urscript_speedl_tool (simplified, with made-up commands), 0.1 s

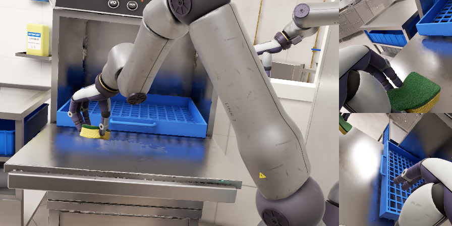R 286 137 1121, -12 99 4, -96 -13 25, 106, tips 16 -12 136, 28 115 137, 5 116 138, -18 116 134. L -184 283 887, 0 98 22, 86 11 -49, 40, tips 17 -18 138, 25 -76 138, 6 -73 139, -13 -68 134. Camera 405, 3 24 97, 99 -11 0

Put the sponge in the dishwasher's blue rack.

right: speedl(in_tool([0.000, 0.000, 0.000, 0.00, 0.00, 0.00]), a=5)
right: rq_move(0)
right: set_thumb([0.000, 0.000, 0.000])
right: set_index([0.000, 0.000, 0.000])
right: set_middle([0.000, 0.000, 0.000])
right: set_ring([0.000, 0.000, 0.000])
left: speedl(in_tool([0.207, -0.038, -0.034, 0.11, 0.00, 0.06]), a=5)
left: rq_move(193)
left: set_thumb([0.000, 0.000, 0.000])
left: set_index([0.000, 0.000, 0.000])
left: set_middle([0.000, 0.000, 0.000])
left: set_ring([0.000, 0.000, 0.000])
